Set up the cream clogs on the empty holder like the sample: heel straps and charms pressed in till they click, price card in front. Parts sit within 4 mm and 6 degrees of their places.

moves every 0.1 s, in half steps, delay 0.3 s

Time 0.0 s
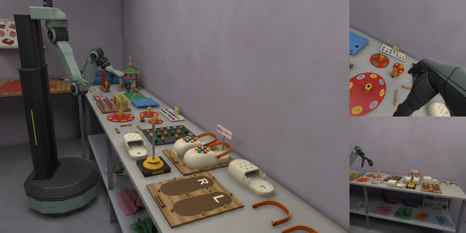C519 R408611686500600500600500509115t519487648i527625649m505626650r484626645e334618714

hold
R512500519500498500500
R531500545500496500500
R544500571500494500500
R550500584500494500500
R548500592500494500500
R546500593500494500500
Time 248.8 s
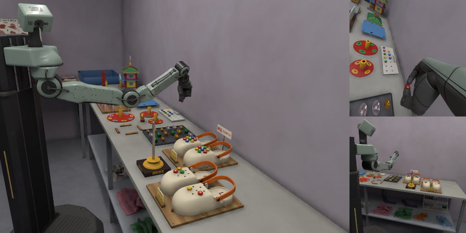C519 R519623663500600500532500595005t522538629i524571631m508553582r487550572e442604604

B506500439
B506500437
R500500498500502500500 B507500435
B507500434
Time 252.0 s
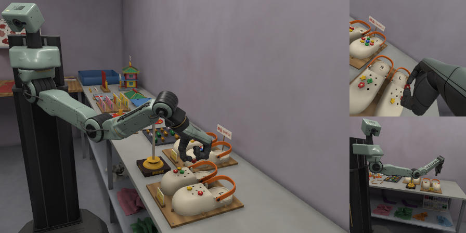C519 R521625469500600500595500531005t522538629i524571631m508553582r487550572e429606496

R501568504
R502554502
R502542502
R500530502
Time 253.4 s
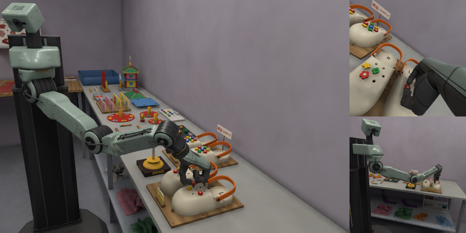C519 R523648471499600501595501531005t522538629i524571631m508553582r487550572e427617500

R500510500
hold
R500502500
hold
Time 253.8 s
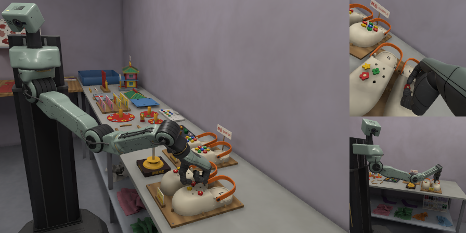C519 R523649471497600501595502531005t522538629i524571631m508553582r487550572e427617500

hold
Rt500502499i500499499
Rt499500500i500499500
Rt500499500i500501500
hold
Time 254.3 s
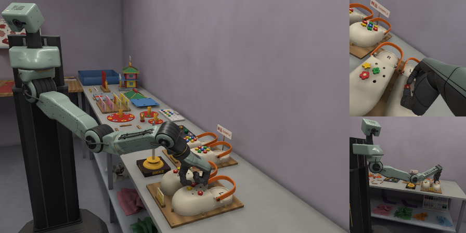C519 R523650471497600501595502531005t522538629i524571631m508553582r487550572e427617500

Rt501498500i500502500
Rt500497500i499505500m500500502r500499502
Rm500500505r500499505
Rt500499500i500503499m500500506r500499506
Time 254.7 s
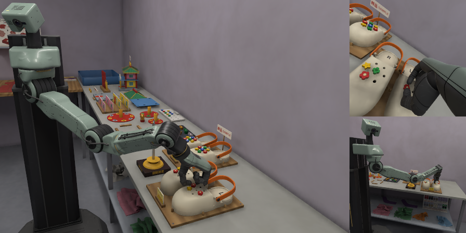C519 R523650471497600501595502531006t522537629i524572631m508553582r487550572e427617500

Rt500501500i500501499m500500505
Rr500500503
R500484500500502500500t500499500i500503500
R498454502500504500500
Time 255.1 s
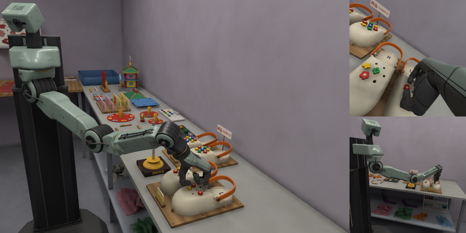C519 R523650471497600501595502531010t522535629i524576631m508552588r487549578e427617500

R493442503498512500500m500500501
R489458502500524500500
R487480503500530500500
R485490503500532500500
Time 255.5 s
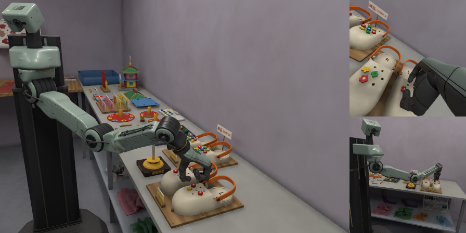C519 R522642471498600501597502526012t522534629i524579631m508552589r487549579e428616500

R485494503500534500500
R485492501500534500500
R485492503500532500500
R487494503500532500500
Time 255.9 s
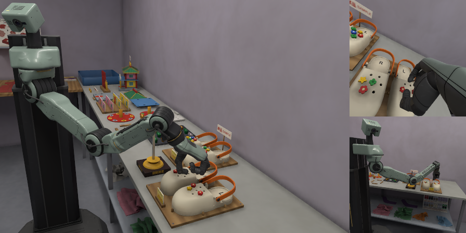C519 R519639472498600502600502501013t522534629i524579631m508552590r487549579e426625503

R487494503498532500500
R485494503498532502500
R485494503500532502500
R487494503500532500500
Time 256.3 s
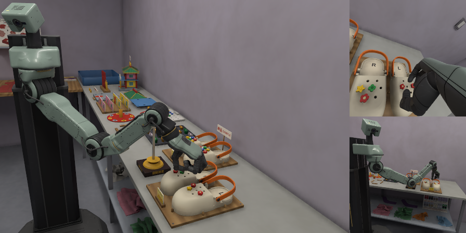C519 R516637473500600502597501476013t522534629i524579631m508552590r487549579e425630507

R489494502500528500500
R491496502500520502500
R493498503500514502500
hold
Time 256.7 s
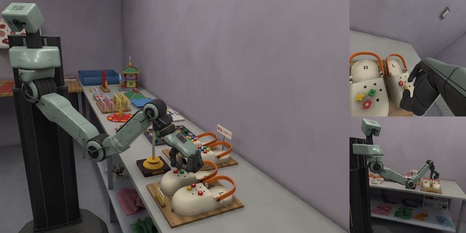C519 R513636473500600502588501453013t522534629i524579631m508552590r487549579e425633511

hold
hold
B497500502
B489500509
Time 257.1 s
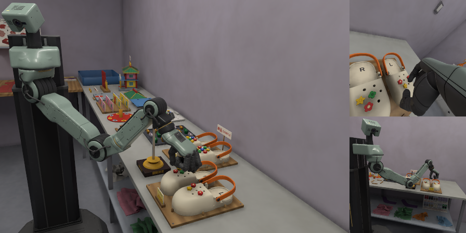C519 R512635473500600502585501448013t522534629i524579631m508552590r487549579e425634512

B477500519
B465499529
R500494508 B456498536
B450498540
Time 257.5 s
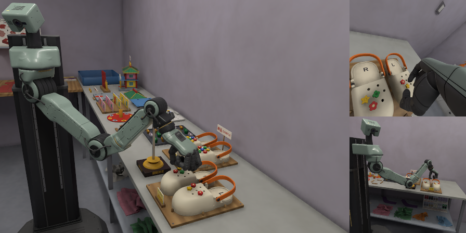C519 R513636482499600502587502450013t522534629i524579631m508552590r487549579e425634519

R500500502 B447498541
B446498543
B449498541
B454498536
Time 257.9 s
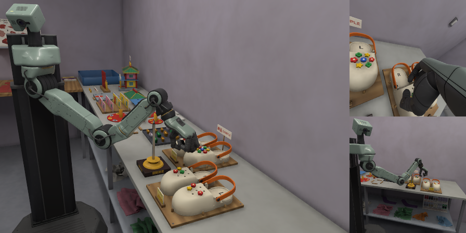C519 R512636524499600502592501461013t522534629i524579631m508552590r487549579e420633549

B461499530
B471499522
R499500494 B483499514
R501502494 B494500506
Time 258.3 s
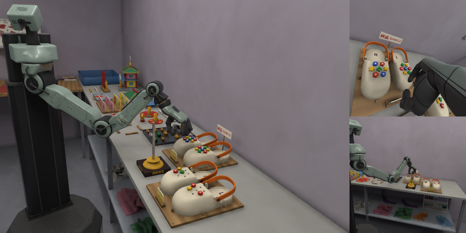C519 R506635563499600501596501472013t522534629i524579631m508552590r487549579e412634578

B500500505
B501500512
B501500522
B500500530
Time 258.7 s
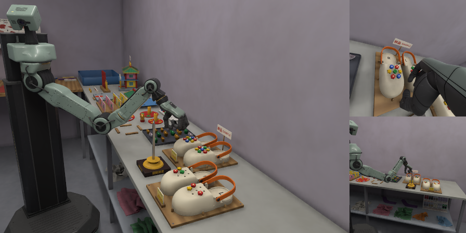C519 R505635572499600501597501475013t522534629i524579631m508552590r487549579e410634584

B500500538
R500500502 B500500544
B500500550
B500500555
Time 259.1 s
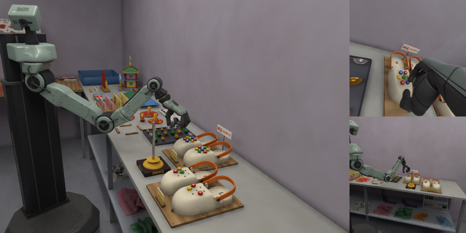C519 R508635589499600501599501483013t522534629i524579631m508552590r487549579e412634593

B500500559
B500500561
R500500500 B500500564
B500500565
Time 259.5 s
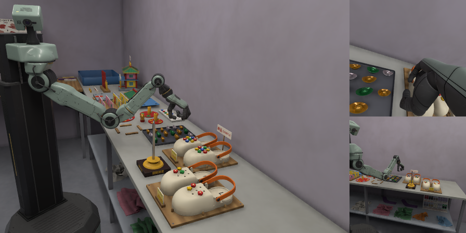C519 R509635623499600501600501500013t522534629i524579631m508552590r487549579e414634610

B500500565
B500500563
B500500561
B500500557
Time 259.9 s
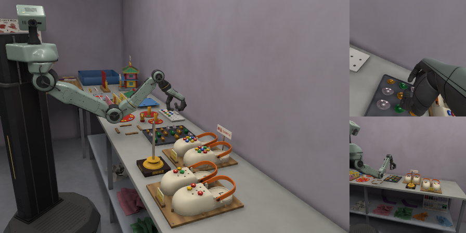C519 R503635662498600501598501520013t522534629i524579631m508552590r487549579e413634631

B500500553
B500500548
B500500542
B500500535
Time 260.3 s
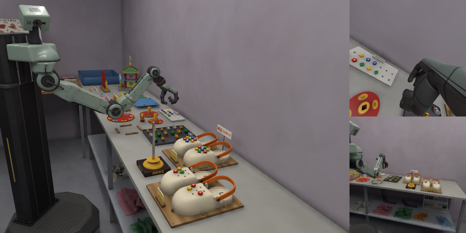C519 R490635696498600500593501537013t522534629i524579631m508552590r487549579e407634649

R500500498 B500500528
B500500520
R503500496 B500500511
hold
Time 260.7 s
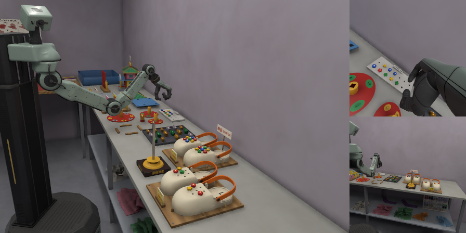C519 R480635716498600500588501548013t522534629i524579631m508552590r487549579e403634660

hold
hold
hold
R508510502500512500500
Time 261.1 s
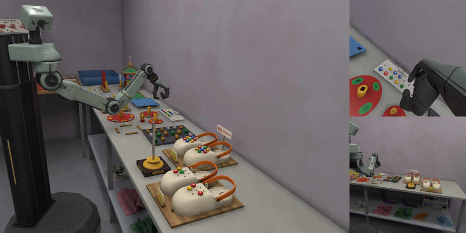C519 R478635719498600500587501550013t522534629i524579631m508552590r487549579e402634662

R516520501500524500500
R518528504500530500500
R520530504500532498500
R520530504498534498500
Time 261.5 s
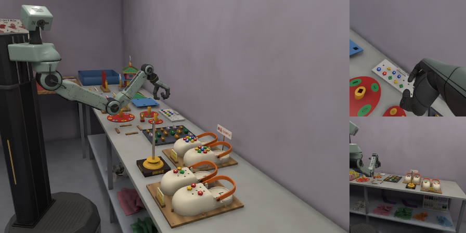C519 R480638719498600501591501541013t522534629i524579631m508552590r487549579e401634662

R520528504498534498500
R522528505498534498500
R522530505500534500500
R522528503500532498500
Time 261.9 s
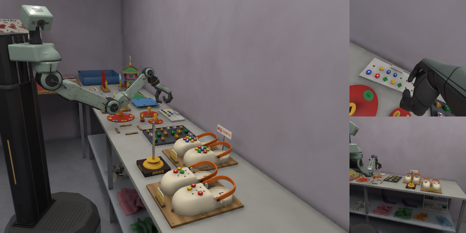C519 R484644720499600501599501516013t522534629i524579631m508552590r487549579e399633665

R520528502498534498500
R520528502498534498500
R520528504500532498500
R518534504500528500500
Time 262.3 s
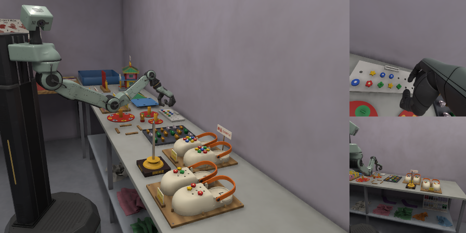C519 R489651721499600500599501490013t522534629i524579631m508552590r487549579e399630669

R516538503500524500500
R510538502500514498500
R504532501500506498500
R500520498
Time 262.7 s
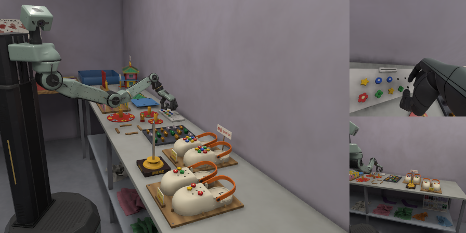C519 R493659721499600500595501468013t522534629i524579631m508552590r487549579e401623672

hold
hold
hold
hold
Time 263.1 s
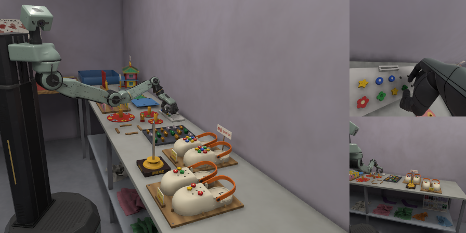C519 R494663722500600501594500465013t522534629i524579631m508552590r487549579e400623672

R500506500
R500514500498498500500
R500518500
R500514500
R500508500
hold
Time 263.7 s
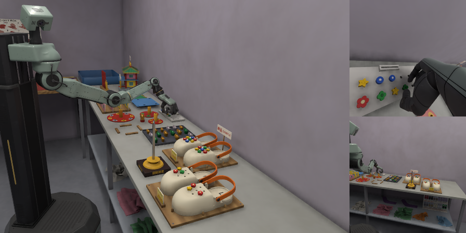C519 R494666722500600500594500466013t522534629i524579631m508552590r487549579e400624672

hold
Rt500502500i500498500
Rt500505500i500495500
Ri500495500
Ri501495500
Ri501495500
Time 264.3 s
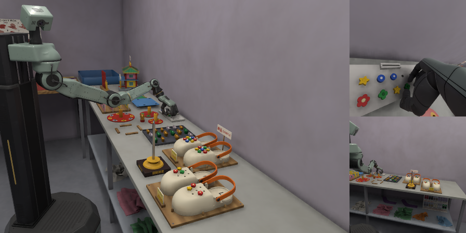C519 R494667722500600500594500466011t522535629i524578631m508552590r487549579e400624672

Ri501495500
Rt500501500i500495500
Rt500503500i500498500
Rt500501499i500498499m500500499
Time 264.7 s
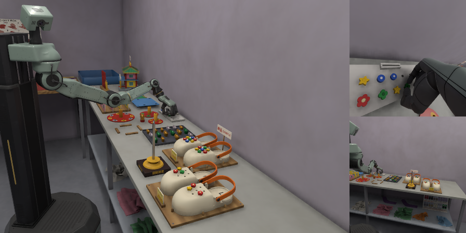C519 R494667722500600500594500466004t522539629i524572631m508552590r487549579e400624672

Rt500503498i500497498m500500496r500500497
R500500500
R500492500t501504498i501495498m500500496r500500496
R500484500m500500496r500500497
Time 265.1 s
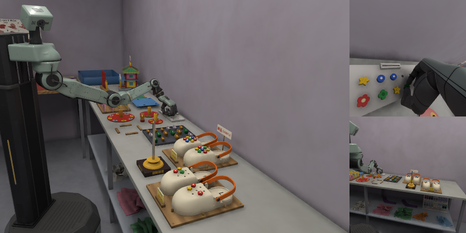C519 R494667722500600500594500466003t522539629i524570631m508552589r487549579e400624672

R500472500m500500496r500500497
R500466500m500500496r500500497
R500476500m500500496r500501497
hold
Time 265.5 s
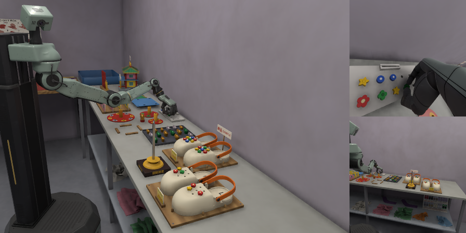C519 R494665722500600500594500466003t522539629i524569631m508553584r487549575e400623672

Rt500505498m500501497r500501497
hold
R498496498500498500500
R493478492500490500500
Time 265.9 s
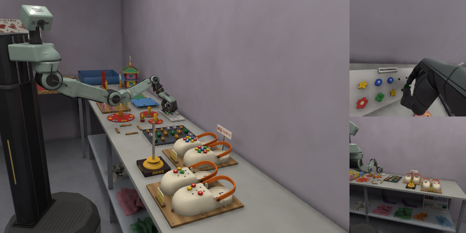C519 R494661722500600500594500466003t523539629i524569631m508553579r487550571e401622673

R488456489500482500500
R483440484500474500500
R479432481500468502500
R479430481500468502500
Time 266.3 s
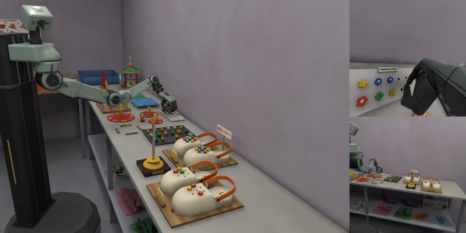C519 R493657721500600500596499471003t522539629i524569631m508554577r487550569e400625671

R479430483500468502500
R481432484500468502500
R483436484500472500500
R484446487500476500500
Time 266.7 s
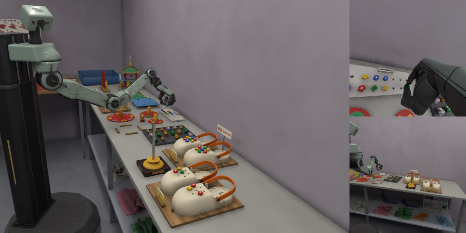C519 R489642717501600500600499495003t522539629i524569631m508554577r487550569e401629667

R488460489500482502500
R495478495500490502500
hold
hold
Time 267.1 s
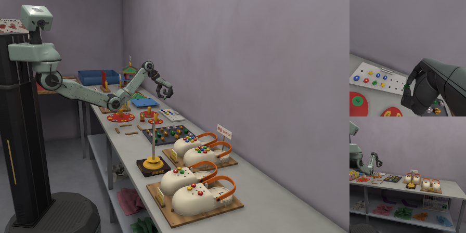C519 R485629714501600500599499515003t522539629i524569631m508554577r487550569e403628665

hold
hold
hold
R498500502
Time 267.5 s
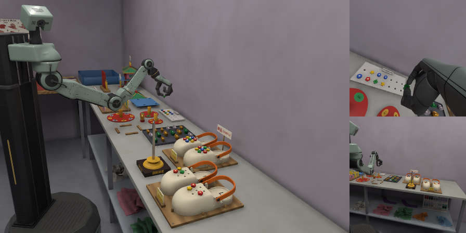C519 R485628713500600500598500518003t522539629i524569631m508554577r487550569e404627665

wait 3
B500500499
B500500493
B500500484
B500500475
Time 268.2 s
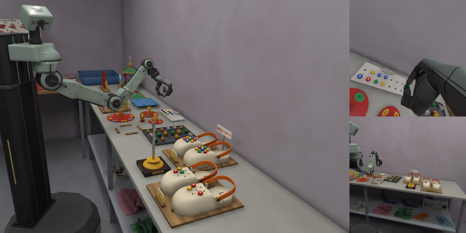C519 R484628714500600500598500518003t522539629i524569631m508554577r487550569e403627665

R503500496 B500500468
B500500461
R500498498 B500500455
B500500449
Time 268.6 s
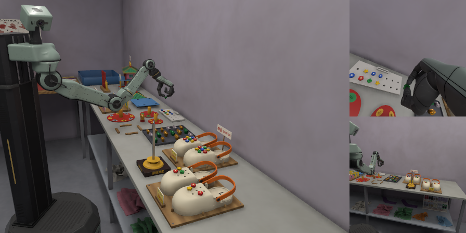C519 R490628704500600499599500512003t522539629i524569631m508554577r487550569e407627659

R500500498 B500500444
R500500498 B500500440
B500500438
B500500436
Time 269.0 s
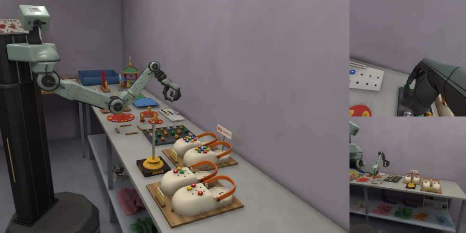C519 R501628676500600499600500497003t522539629i524569631m508554577r487550569e413627643

B500500435
R498500498500502500500 B500500435
B500500437
B500500439
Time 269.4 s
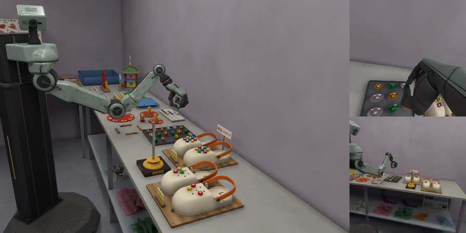C519 R510628637500600499598500478003t522539629i524569631m508554577r487550569e417627622

B500500443
B500500448
R500498502 B500500453
B500500458
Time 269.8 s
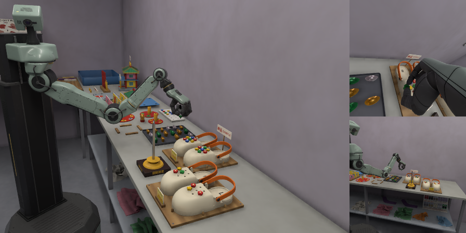C519 R511628597500600500591500459003t522539629i524569631m508554577r487550569e417627601

R502500502 B500500465
B500500473
R500500502 B500500481
B500500489
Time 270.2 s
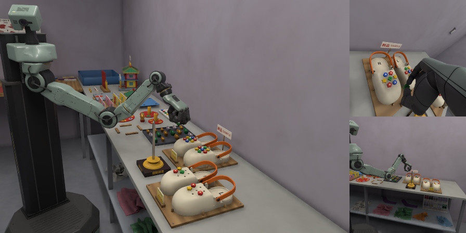C519 R507628569500600500584500446003t522539629i524569631m508554577r487550569e415627587

R501500504500498500500 B501500495
B508500494
R500500500 B519500487
B531499478
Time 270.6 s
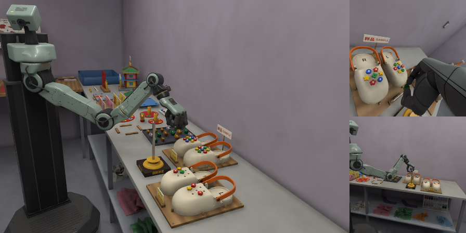C519 R505628559500600500581500442003t522539629i524569631m508554577r487550569e414627583

R502504490 B541499471
B548499468
R500500498 B552498464
B554498461
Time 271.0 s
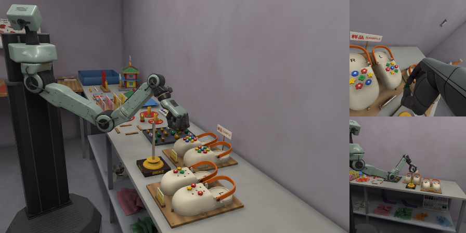C519 R508628542500600499579500438003t522539629i524569631m508554577r487550569e419627567

B553498464
B549498467
B542499470
B534499477
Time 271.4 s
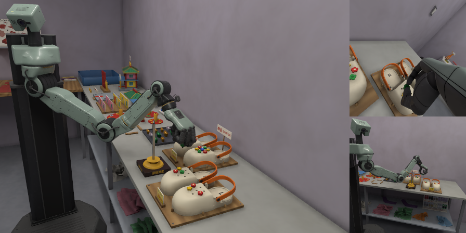C519 R513628501500600500571500430003t522539629i524569631m508554577r487550569e428627535

B524499483
R499498504 B512500491
hold
R498496508
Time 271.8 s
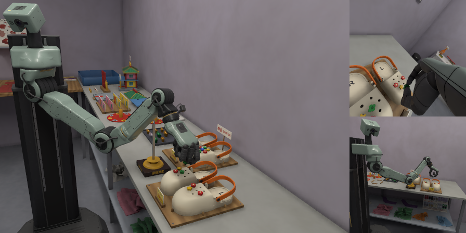C519 R513628469500600500565500424003t522539629i524569631m508554577r487550569e431627514

hold
hold
hold
hold
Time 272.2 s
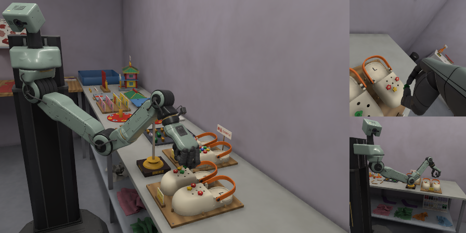C519 R513627468500600500564500424003t522539629i524569631m508554577r487550569e431627513

hold
hold
hold
R500502500
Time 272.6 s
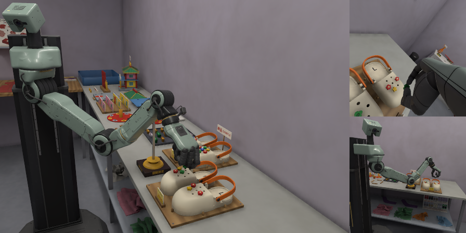C519 R513628467500600500564500423003t522539629i524569631m508554577r487550569e431627513

R500512500e500512500
R500528500e500528500
R500540500e500540500
R500544500e500544500
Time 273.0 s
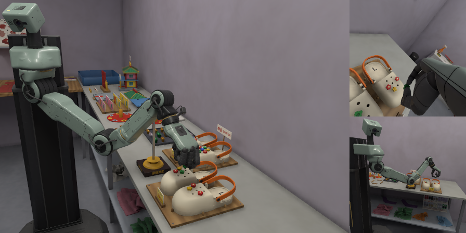C519 R513628467500600500564500423003t522539629i524569631m508554577r487550569e431628513

R500542500e500542500
R500530500e502532498
hold
R498502500
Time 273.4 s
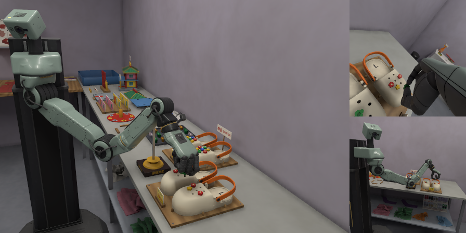C519 R513637467500600500564500423003t522539629i524569631m508554577r487550569e431638513

hold
hold
hold
R508500493500486500500
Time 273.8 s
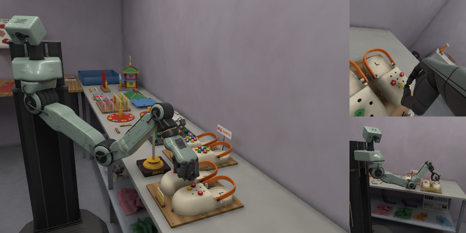C519 R513640467500600500564500423003t522539629i524569631m508554577r487550569e431640513

R515500487500474500500
R519498479500468500500
R519500477500464500500
R519500479500462498500
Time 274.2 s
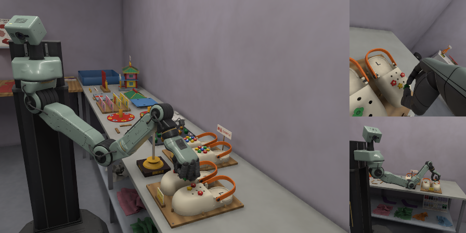C519 R515640466500600500572500430003t522539629i524569631m508554577r487550569e431639511

R519502479500464498500
R518510481500468498500
R513524484500474498500
R508532491500484498500
